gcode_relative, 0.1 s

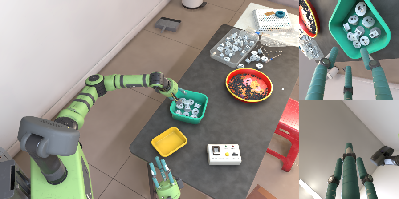R 386 6 331, -14 65 75, -74 43 -51, 37. L 615 432 163, 55 19 -82, -61 -57 -55, 51. Camera 267 -492 1323, 13 62 -77, 97 -25 -4

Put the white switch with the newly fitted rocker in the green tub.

M2
